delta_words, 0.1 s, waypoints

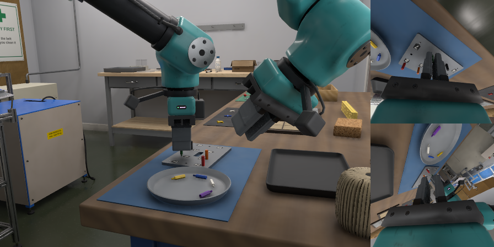R 95 119 504, -61 73 32, -78 -48 -39, 14. L -12 191 653, -1 100 0, -5 0 100, 6. Camera 224, 0 22 98, 100 2 0

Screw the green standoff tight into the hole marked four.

R right 0 L right 0 cw 30 close 1
